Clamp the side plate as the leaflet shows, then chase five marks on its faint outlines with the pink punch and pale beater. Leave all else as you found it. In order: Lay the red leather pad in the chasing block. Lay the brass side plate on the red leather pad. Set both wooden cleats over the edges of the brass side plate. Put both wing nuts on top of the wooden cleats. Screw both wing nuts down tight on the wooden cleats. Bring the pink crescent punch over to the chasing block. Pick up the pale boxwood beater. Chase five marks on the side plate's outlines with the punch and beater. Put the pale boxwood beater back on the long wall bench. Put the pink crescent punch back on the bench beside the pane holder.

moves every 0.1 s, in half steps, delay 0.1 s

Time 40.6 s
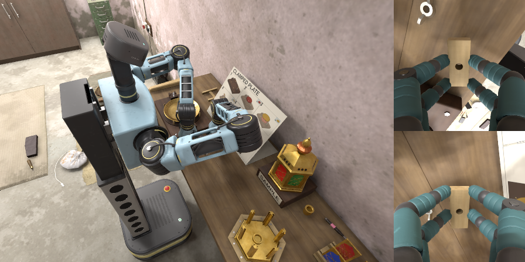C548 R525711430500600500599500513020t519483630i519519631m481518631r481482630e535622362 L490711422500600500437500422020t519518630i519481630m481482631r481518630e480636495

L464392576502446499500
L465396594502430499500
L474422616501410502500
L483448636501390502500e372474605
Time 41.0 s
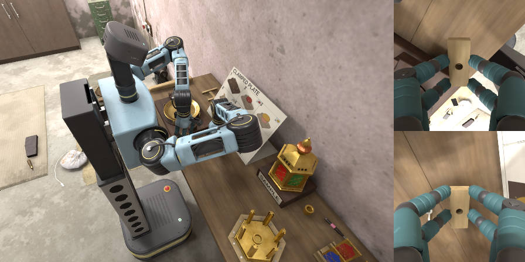C548 R525711430500600500599500513020t519483630i519519631m481518631r481482630e535622362 L486697431501600499457500410020t519518630i519481630m481482631r481518630e472629505

L490468649501376502500
R494494505500498500500 L493480656501366502500
R475470535500492500500e491486531 L488488654501362502500
R455442570500482500500e483480560 L481494649501360502500
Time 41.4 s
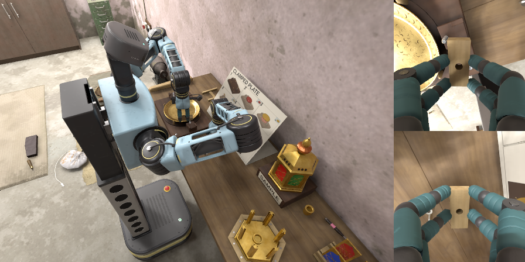C548 R525711430500600500599500513020t519483630i519519631m481518631r481482630e535622362 L484690454500600499519499402020t519518630i519481630m481482631r481518630e450626522

R437420597499476498500e473472583 L470500641503358501500
R425412605499472498500e467474590 L462504633503356501500
R414420592501472497500e463476586 L458508629504356503500
R403436574502472499500e462478575 L455510624502356504500
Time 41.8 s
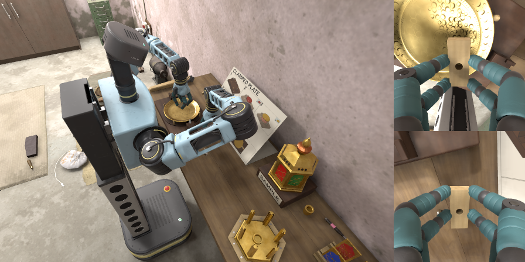C548 R517700443501600500597499523020t519483630i519519631m481518631r481482630e532618373 L481690477500600499582499442020t519518630i519481630m481482631r481518630e425631529

R388458545502472499500e464482563 L454510622502356504500
R383478521502472499500e468484552 L457510614502362504500
R409490506500480500500e477490534 L465506582504398503500
L479504547503440501500
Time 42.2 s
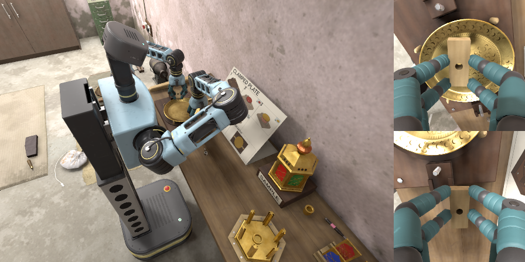C548 R501692453502600500592498538020t519483630i519519631m481518631r481482630e526614384 L474691496500600499599501516020t519518630i519481630m481482631r481518630e405638529

R480498496501496502500
hold
hold
hold
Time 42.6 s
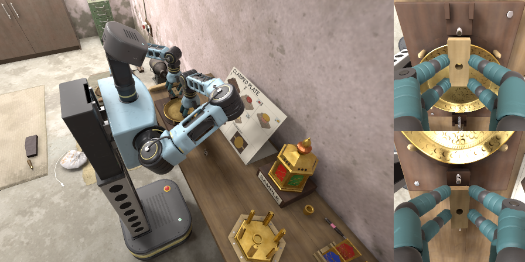C548 R494692453502600500590498543020t519483630i519519631m481518631r481482630e524614386 L472692502499600499591501541020t519518630i519481630m481482631r481518630e400641528

hold
hold
L500498496
hold
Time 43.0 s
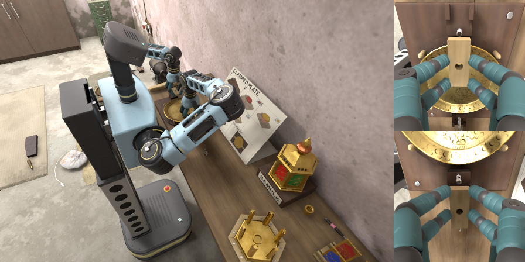C548 R494692453502600501590498543020t519483630i519519631m481518631r481482630e524614386 L471692503499600499591501541020t519518630i519481630m481482631r481518630e400641527

R498500496
R498500496
Lt500487495m500524489
hold
Rt500513495i500476489m500476489r500522491
hold
R496502504 L496502504
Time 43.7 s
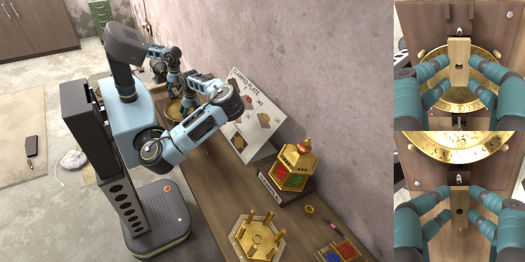C548 R494692453502600501590498543020t519482630i519519631m481518631r481482630e524614386 L472692502499600499591501541020t519518630i519481630m481482631r481518630e400641528

R488506517 L488506520501500502500
R484512530 L481510534
R481514539 L479514542499500503500
R483516533 L481516539
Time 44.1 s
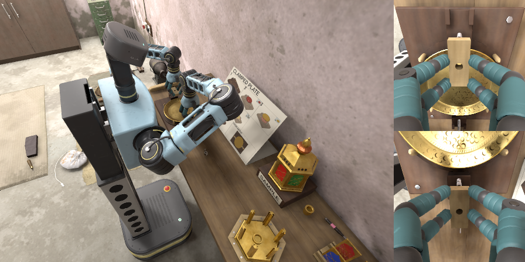C548 R493693455502600500590498543020t519482630i519518630m481518631r481482630e523615389 L470693505499600500591501541020t519518630i519481630m481482631r481518630e398642527

R488516520 L488514524
R495516507 L494516510
R497518499 L497518499
R499524498 L499522498
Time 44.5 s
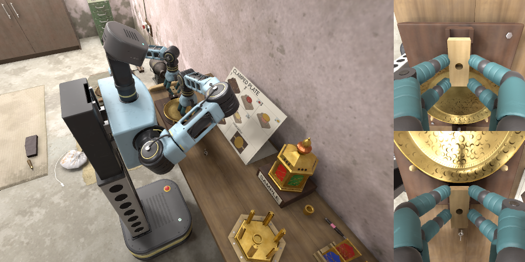C548 R491695460502600500590498543020t519482630i519518630m481518631r481482630e521617393 L468696510498600499591502541020t519518630i519481630m481482631r481518630e394643526

R499528498 L499526498
R499532498 L499530498
R498532496 L499532498
R498530496 L499530498
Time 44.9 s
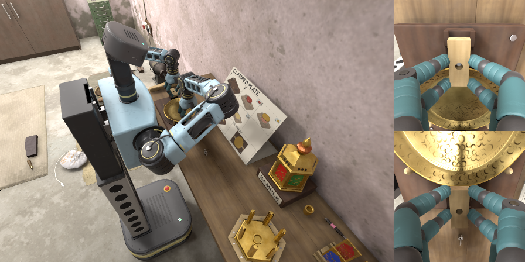C548 R491700460502600500590498543020t519482630i519518630m481518631r481482630e522619394 L468700510498600499591502541020t519518630i519481630m481482631r481518630e394644526

R498524496e497506508 L498524496
R499516498t500507498i500488496m500488496r500512496 L498516496t500493498i500512496m500513495r500488496
R499508498t500501500i500501500m500501500r500501500 Lt500501500i500501500m500501500r500501500
Rt500498500i500502500m500502500r500498500 Lt500502500i500498500m500498500r500502500
